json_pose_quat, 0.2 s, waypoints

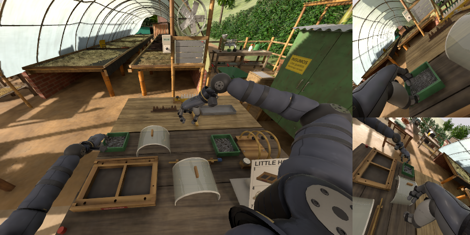R 480 -300 333, 0 1 -100, 71 71 1, 29, tips 15 25 124, 24 69 125, 6 70 125, -10 40 66, -21 39 59. L 743 118 110, 28 -13 -95, -86 40 -31, 31, tips 15 -24 125, 23 -71 126, 6 -70 126, -10 -40 66, -21 -39 59. Base. Head -28 38. Camera 126 -41 699, 69 -37 -62, -48 -88 0
{"right": {"position": [0.480, -0.300, 0.333], "rotation": [0.001, -0.384, -0.923, -0.003], "gripper": 0.029, "thumb": [0.015, 0.025, 0.124], "index": [0.024, 0.069, 0.125], "middle": [0.006, 0.070, 0.125], "ring": [-0.010, 0.040, 0.066], "little": [-0.021, 0.039, 0.059]}, "left": {"position": [0.743, 0.118, 0.110], "rotation": [0.083, -0.531, 0.833, -0.132], "gripper": 0.031, "thumb": [0.015, -0.024, 0.125], "index": [0.023, -0.071, 0.126], "middle": [0.006, -0.070, 0.126], "ring": [-0.010, -0.040, 0.066], "little": [-0.021, -0.039, 0.059]}, "base": [0.000, 0.000, 0.000], "head": [-0.497, 0.672]}

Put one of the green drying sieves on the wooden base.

{"right": {"middle": [0.007, 0.069, 0.125]}, "left": {"position": [0.753, 0.111, 0.089], "rotation": [0.089, -0.528, 0.833, -0.139], "gripper": 0.020, "thumb": [0.015, -0.034, 0.123], "index": [0.023, -0.066, 0.125], "middle": [0.006, -0.065, 0.125], "ring": [-0.010, -0.040, 0.064], "little": [-0.021, -0.039, 0.058]}}
